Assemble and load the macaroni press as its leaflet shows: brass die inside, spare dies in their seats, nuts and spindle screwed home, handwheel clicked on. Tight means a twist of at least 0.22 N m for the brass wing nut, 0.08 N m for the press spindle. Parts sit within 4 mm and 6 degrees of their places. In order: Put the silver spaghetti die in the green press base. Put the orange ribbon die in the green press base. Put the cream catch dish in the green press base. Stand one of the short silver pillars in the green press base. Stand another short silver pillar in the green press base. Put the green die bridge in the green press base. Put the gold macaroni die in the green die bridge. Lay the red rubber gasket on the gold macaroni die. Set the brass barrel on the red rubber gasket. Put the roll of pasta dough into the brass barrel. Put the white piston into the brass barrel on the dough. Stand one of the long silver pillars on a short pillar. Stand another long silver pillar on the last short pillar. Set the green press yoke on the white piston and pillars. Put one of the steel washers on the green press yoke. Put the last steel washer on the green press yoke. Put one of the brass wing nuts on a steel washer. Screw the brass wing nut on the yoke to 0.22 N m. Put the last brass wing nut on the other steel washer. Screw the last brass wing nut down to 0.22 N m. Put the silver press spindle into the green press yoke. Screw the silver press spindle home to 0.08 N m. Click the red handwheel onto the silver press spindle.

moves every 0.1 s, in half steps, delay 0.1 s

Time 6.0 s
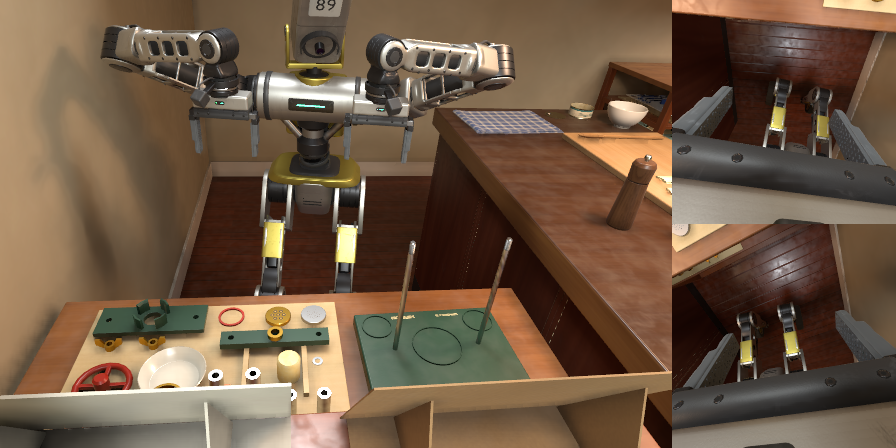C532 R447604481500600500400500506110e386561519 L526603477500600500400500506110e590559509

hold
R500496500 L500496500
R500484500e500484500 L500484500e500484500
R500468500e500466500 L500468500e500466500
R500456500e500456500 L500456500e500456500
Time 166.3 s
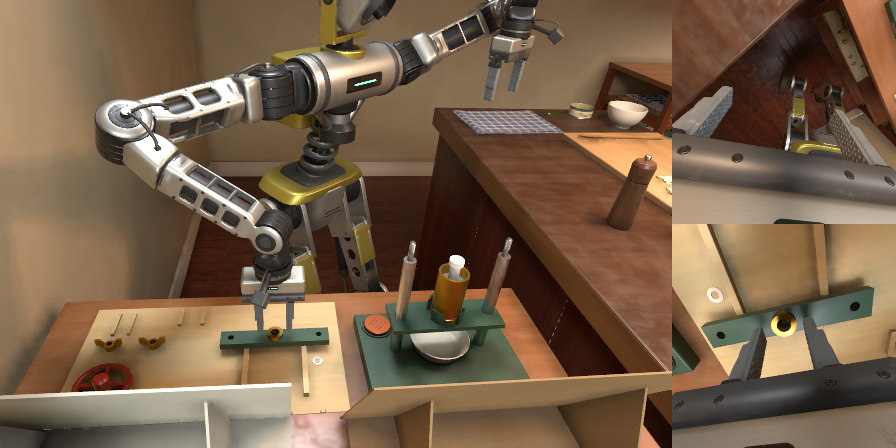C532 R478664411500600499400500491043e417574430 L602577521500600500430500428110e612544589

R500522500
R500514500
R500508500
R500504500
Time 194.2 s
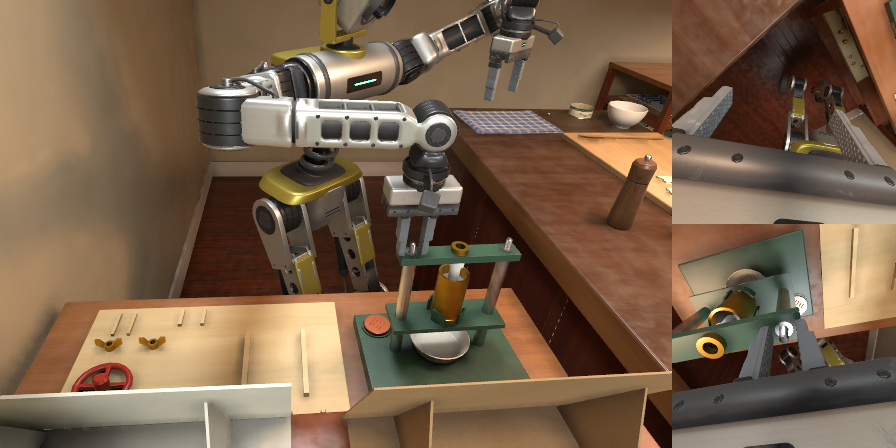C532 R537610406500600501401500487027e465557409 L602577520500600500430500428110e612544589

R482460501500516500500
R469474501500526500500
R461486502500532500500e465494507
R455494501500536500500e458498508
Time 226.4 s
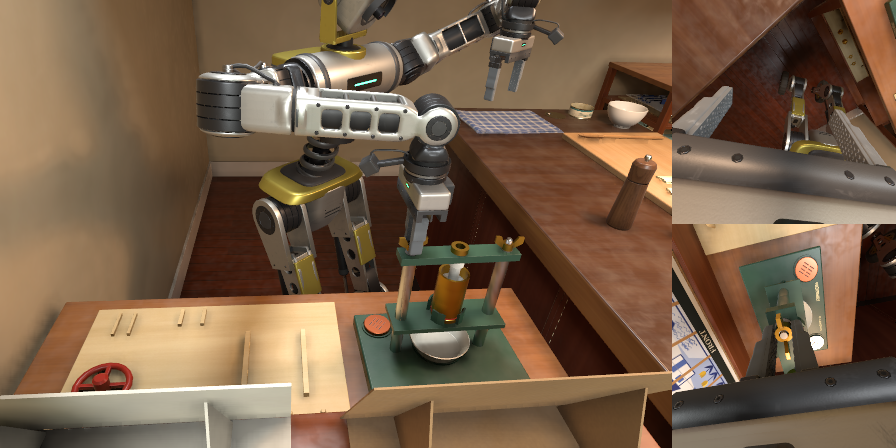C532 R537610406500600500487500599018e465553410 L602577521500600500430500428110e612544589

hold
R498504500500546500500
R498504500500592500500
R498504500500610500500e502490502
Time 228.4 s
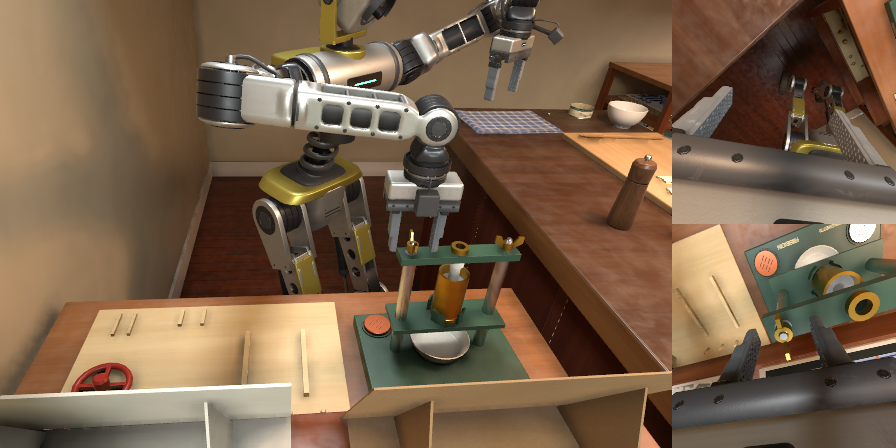C532 R537609406500600500600500503057e465550411 L602577520500600500430500428110e612544589

R520488529500490500500
R523498536500486500500
R532502529500484500500e534490503
R536502514500482500500e538490504
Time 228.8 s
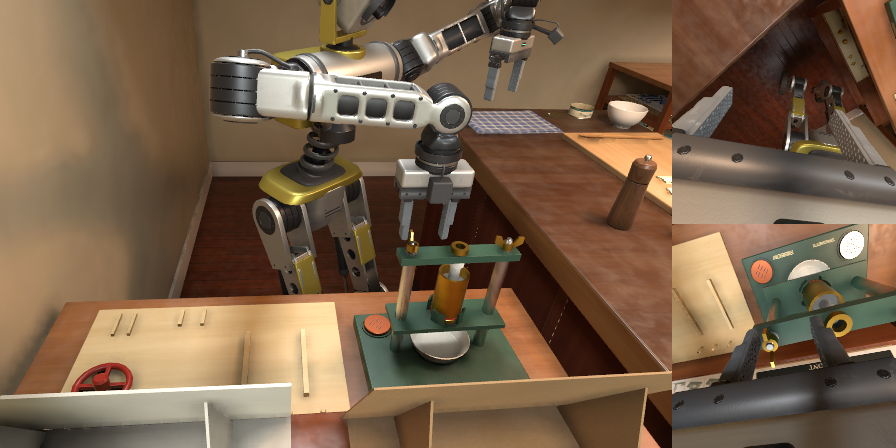C532 R542607412500600500599500511057e469549411 L602577521500600500430500428110e612544589

R541500498500482500500
R535500483500484498500
R523500471500484498500
R506500464500482500500
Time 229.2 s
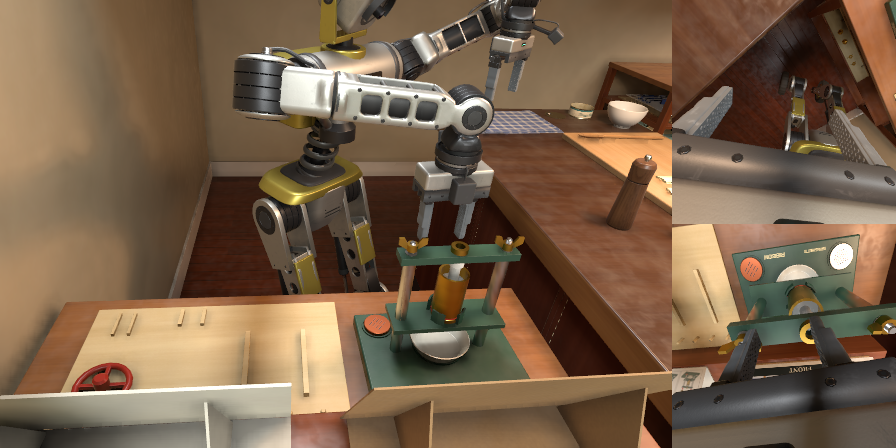C532 R550607411500600500597500524057e477548411 L602577521500600500430500428110e612544589

R489500464500482500500
R472502471500484500500
R460502484498484500500
R455500501498484500500
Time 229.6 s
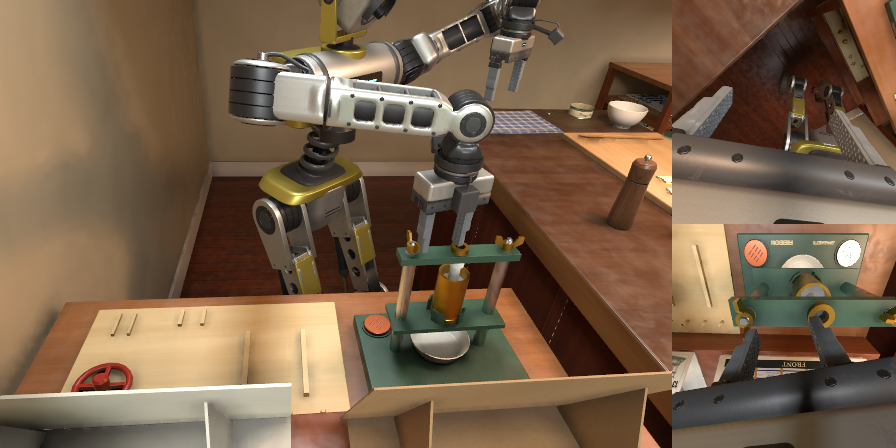C532 R545607404500600500593500538056e473549411 L602577521500600500430500428110e612544589

R457502518500484500500
R467502531500484500500
R481500544500482502500
R499500546500482502500
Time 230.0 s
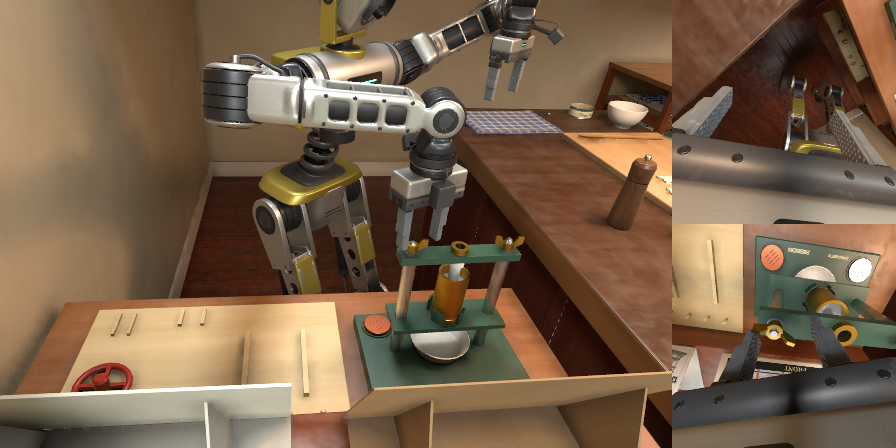C532 R539607409500600499588500548057e467550410 L602577520500600500430500429110e612544589

R516500541502484500500
R530500531502484500500
R538500516500484500500
R540500500500484500500
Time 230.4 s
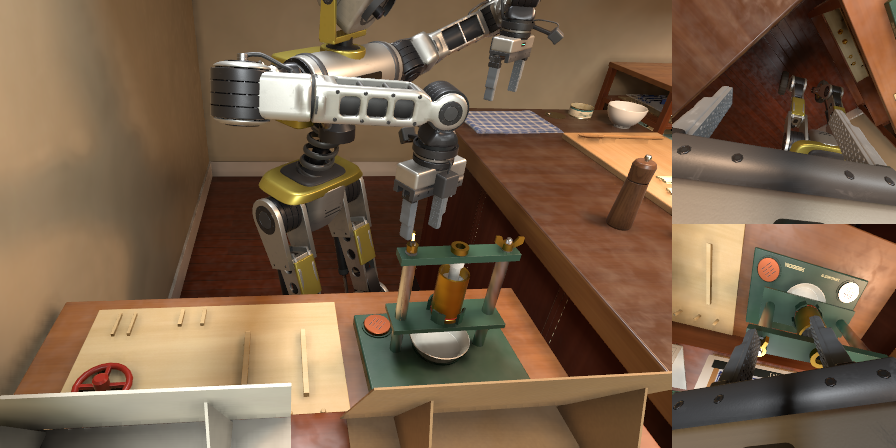C532 R542607416500600500581501559057e470550411 L602577520500600500430500429110e612544589

R533500483500484500500e530496503
R521500471500484498500e516498502
R506500462500482498500
R488500462500482500500
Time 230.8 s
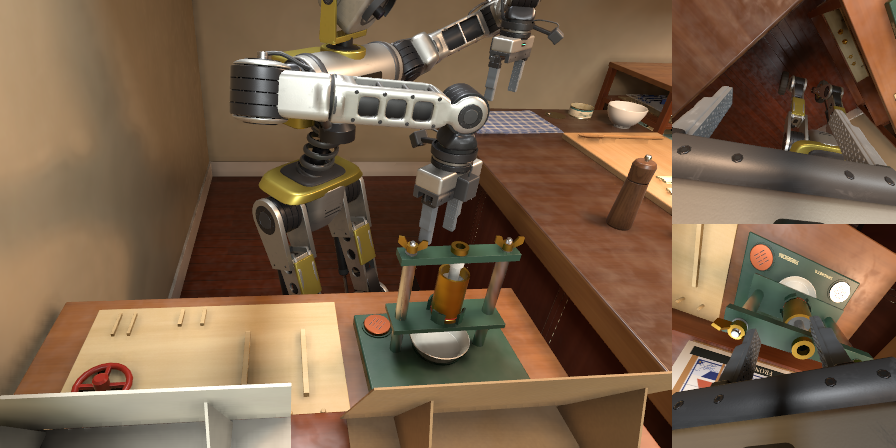C532 R548607412500600500573500568057e476549411 L602577521500600500430500428110e612544589

R470502469500484500500
R460502482498484500500
R454502497498484500500
R455500515500484500500
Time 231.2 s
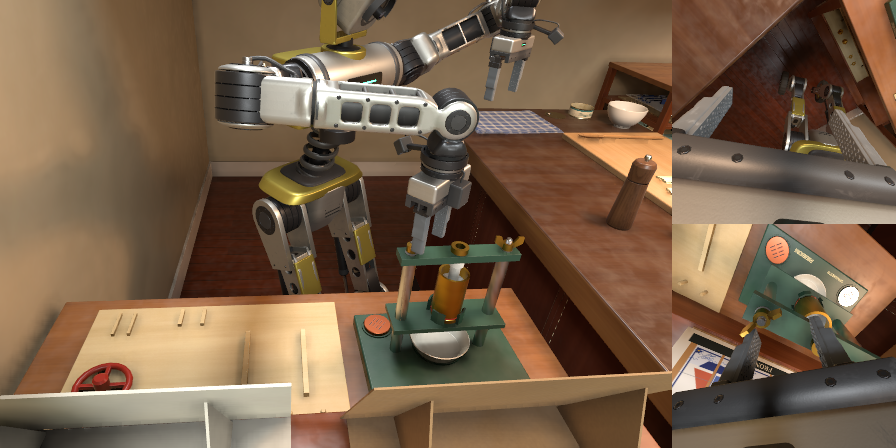C532 R542608407500600500564500577057e471551410 L602577521500600500430500429110e612544589

R463500531500484502500
R479500541500484502500
R497500544500484500500
R514500541502484500500
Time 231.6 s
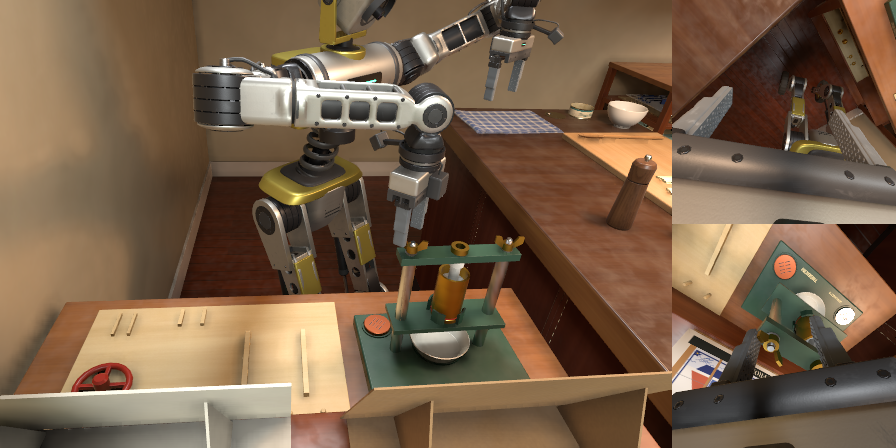C532 R536608414500600499554501584057e464552410 L602577520500600500430500429110e612544589

R527500533502482500500
R536500516500482500500
R539500498500484500500e536492502
R531500483500484500500e526492502
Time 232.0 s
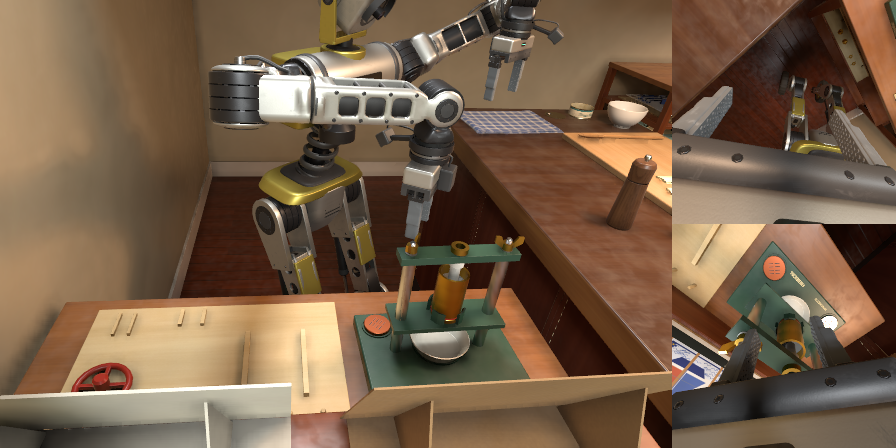C532 R541608419500600499542501591057e469551410 L602577521500600500430500428110e612544589

R521500469500484498500
R504502462500482498500
R486502459500482500500
R471500465500484500500
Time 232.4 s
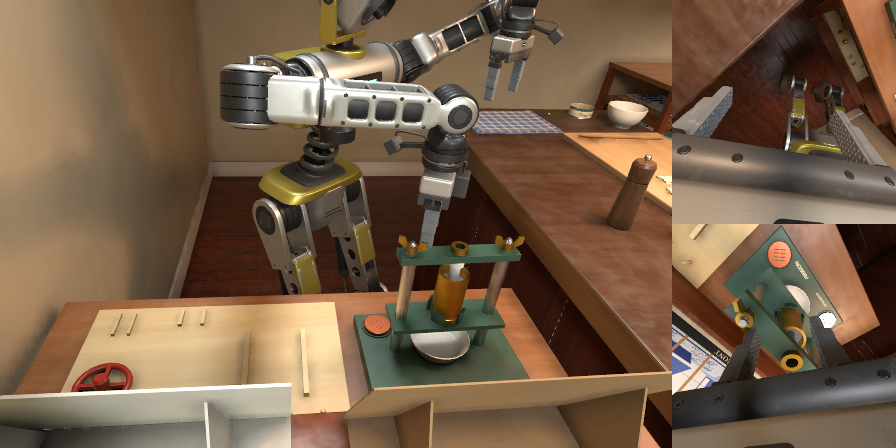C532 R544608413500600500530500595056e473551410 L602577521500600500430500428110e612544589

R459500477500484500500
R454502495498484500500
R453502513498484502500
R461500526500484502500
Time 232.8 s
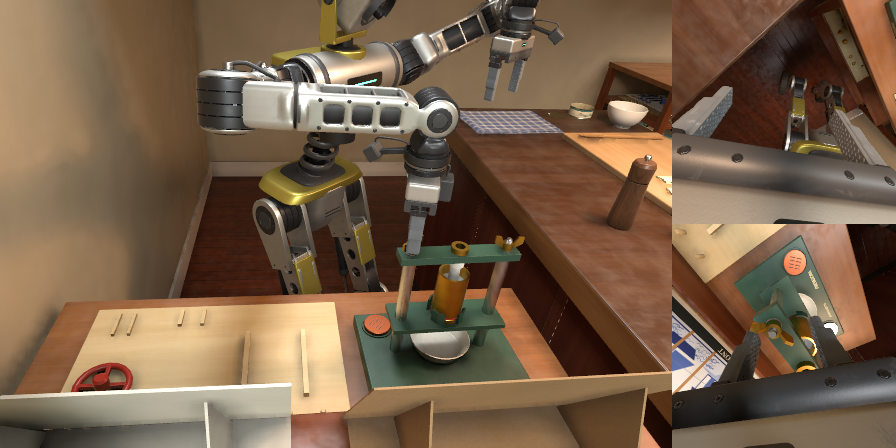C532 R535608410500600500516500599057e463553410 L602577520500600500430500428110e612544589

R478500537500484500500
R496500542500484500500
R512500540502484502500
R526500530502482500500
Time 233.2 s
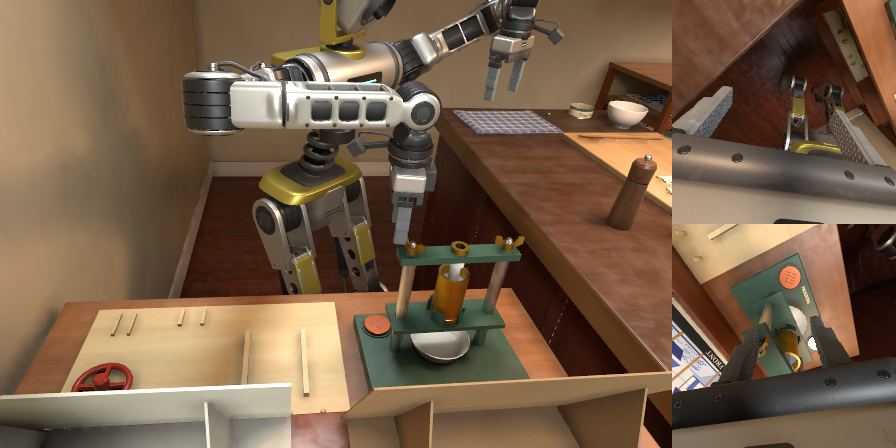C532 R532608417500600499506501600057e460553410 L602577520500600500430500429110e612544589

R536500516500482500500
R537500498500484500500
R533500481500484500500
R521500467500484498500e514498500
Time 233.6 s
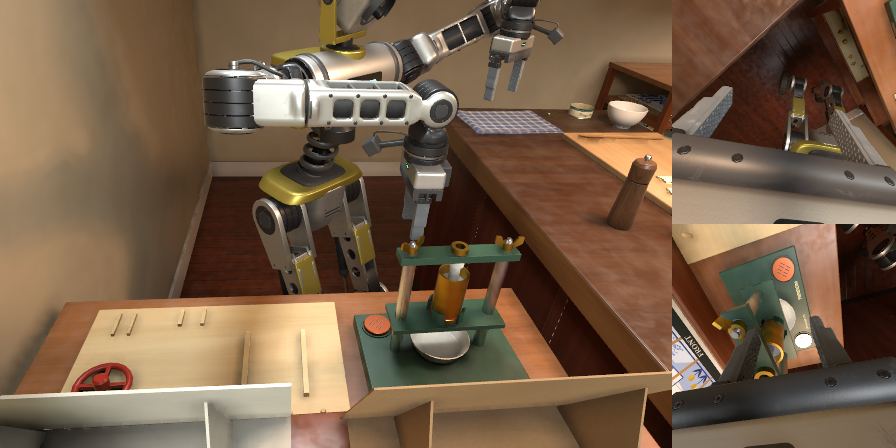C532 R540608418500600499491501600057e469552410 L602577521500600500430500428110e612544589

R504502460500484500500e498500500
R488502460500482500500e484504500
R471502463500482500500
R472500473500488500500
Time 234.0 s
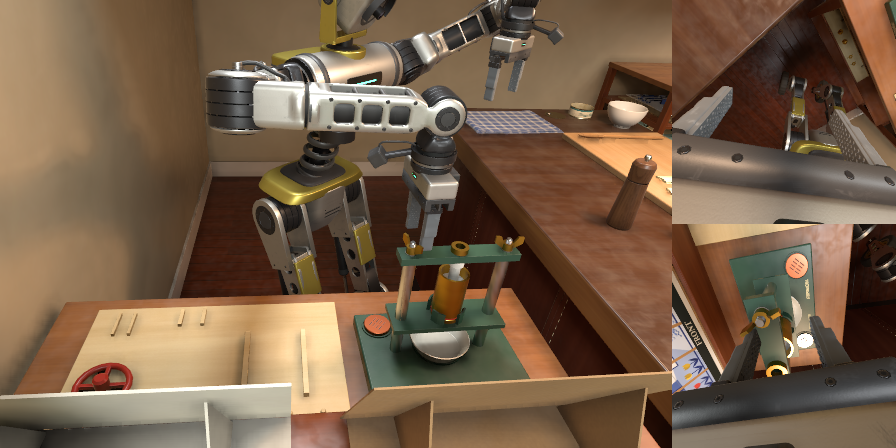C532 R539608411500600500480500598057e468552410 L602577521500600500430500428110e612544589

R484500487
hold
hold
hold
R501506494500484500500
